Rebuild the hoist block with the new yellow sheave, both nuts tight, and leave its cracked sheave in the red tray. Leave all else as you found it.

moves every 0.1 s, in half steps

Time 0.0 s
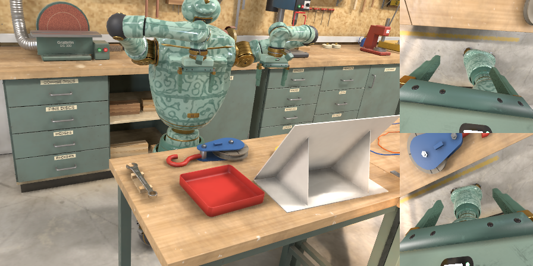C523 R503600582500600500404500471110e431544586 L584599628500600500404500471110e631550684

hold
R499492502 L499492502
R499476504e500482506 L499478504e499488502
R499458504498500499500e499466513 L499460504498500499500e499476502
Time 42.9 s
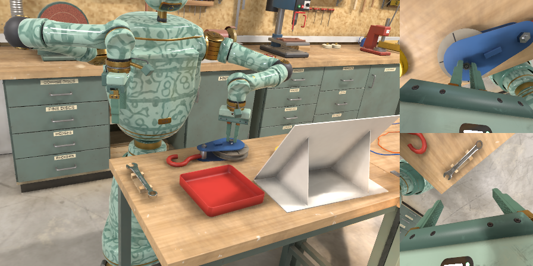C523 R448595494500600500503500400110e378544510 L541638561501600499401501514016e590579615

L497500501499384502500
L497500501499384502500
L497500501499386502500e501490498
L497500501499386502500
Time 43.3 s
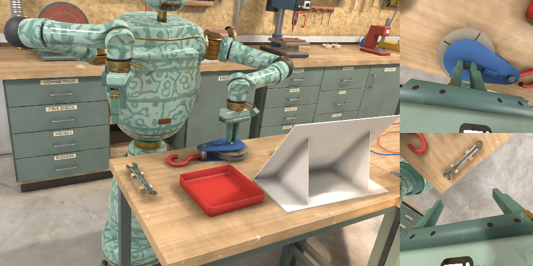C523 R448595494500600500503500400110e378544510 L541638561501600499424500436016e590576615

L497492501499410502500
L497476501500454500500
L497472501500488500500
hold
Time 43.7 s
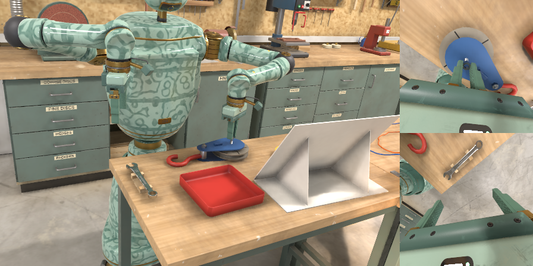C523 R448595494500600500503500400110e378544510 L541634561501600499447500415016e591572614

hold
hold
L525496497500534500500
L548492493500568500500
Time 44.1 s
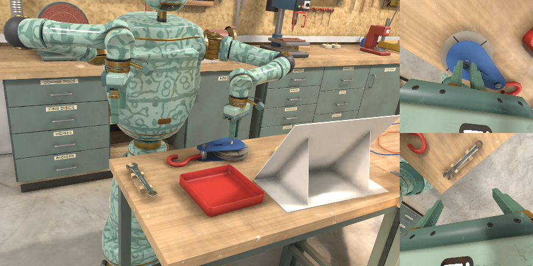C523 R448595494500600500503500400110e378544510 L542634561501600500439500421016e591572615

L560492493500582500500
L560496493499582497500
L556500494499584497500
L552502494501584498500
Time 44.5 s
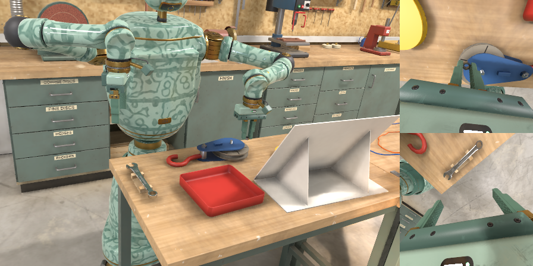C523 R448595494500600500503500400110e378544510 L556633559500600499403500477016e593574622

L549510495501584498500
L543520495501584498500
L536534497501582498500
L527544496498582499500
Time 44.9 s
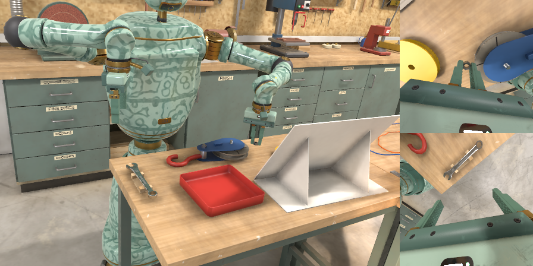C523 R448595494500600500503500400110e378544510 L565639558501600500407500536016e593578625

L520550497498574499500
L515552499498562499500
L509548499500538500500
L504538500501516498500
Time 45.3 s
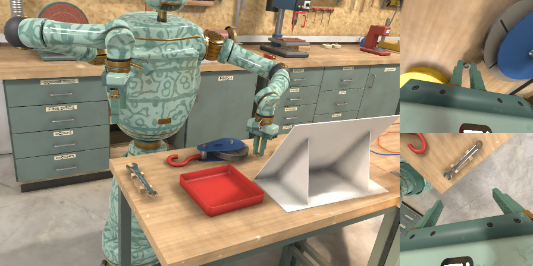C523 R448595494500600500503500400110e378544510 L568648558500600500426500567016e591585627

L500522500
hold
hold
hold
L497502501500500500513
